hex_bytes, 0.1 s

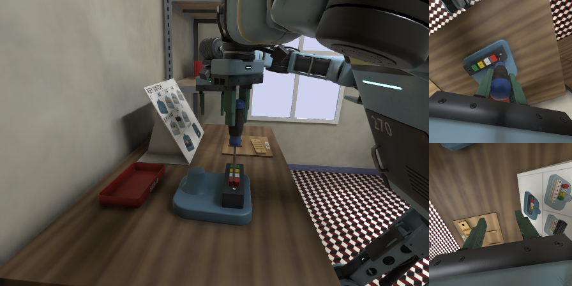R -3 182 906, 1 100 0, -100 1 9, 58. L 50 123 547, 1 100 0, -71 1 -70, 29. Base. Camera 364, 1 31 95, 100 -2 0

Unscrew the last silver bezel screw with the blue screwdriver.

80080080080080080078F7FE8057FF8067F3A86FFF800800800
